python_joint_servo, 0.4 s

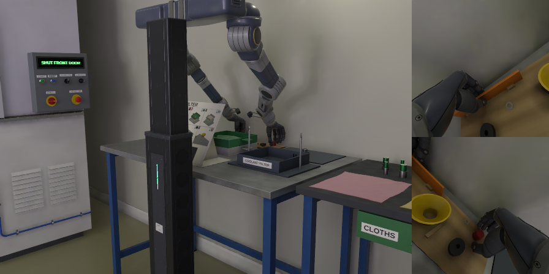R joints -15 52 -70 25 13 -31 62, 641 67 887, 12 2 -99, 97 19 12, 39, tips 15 20 124, 21 74 125, 4 74 125, -13 75 121, -28 77 110. L joints 32 71 -140 40 -2 -1 122, 662 323 896, 14 -1 -99, -99 5 -14, 1, tips 15 -37 125, 21 -53 125, 4 -54 125, -13 -54 122, -28 -54 109. Torso joints 772. Base. Camera -994 -1153 1270, 67 72 -17, 73 -68 -1
right.servo_j([-0.263, 0.911, -1.226, 0.432, 0.222, -0.538, 1.075])
right.gripper.move(0.039)
right.move_thumb(0.015, 0.020, 0.124)
right.move_index(0.021, 0.074, 0.125)
right.move_middle(0.004, 0.074, 0.125)
right.move_ring(-0.013, 0.075, 0.121)
right.move_little(-0.028, 0.077, 0.110)
left.servo_j([0.564, 1.235, -2.436, 0.695, -0.042, -0.020, 2.134])
left.gripper.move(0.001)
left.move_thumb(0.015, -0.037, 0.125)
left.move_index(0.021, -0.053, 0.125)
left.move_middle(0.004, -0.054, 0.125)
left.move_ring(-0.013, -0.054, 0.122)
left.move_little(-0.028, -0.054, 0.109)
torso.move(0.772)
base.move(0.000, 0.000, 0.000)

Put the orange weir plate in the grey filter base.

right.servo_j([-0.265, 0.913, -1.225, 0.428, 0.224, -0.536, 1.074])
right.gripper.move(0.030)
right.move_thumb(0.015, 0.024, 0.124)
right.move_index(0.021, 0.069, 0.125)
right.move_middle(0.004, 0.069, 0.125)
right.move_ring(-0.013, 0.070, 0.121)
right.move_little(-0.028, 0.073, 0.110)
left.servo_j([0.564, 1.235, -2.435, 0.695, -0.042, -0.022, 2.135])
left.gripper.move(0.000)
left.move_thumb(0.022, -0.082, 0.097)
left.move_index(0.020, -0.031, 0.113)
left.move_middle(0.005, -0.042, 0.119)
left.move_ring(-0.011, -0.047, 0.119)
left.move_little(-0.027, -0.052, 0.109)
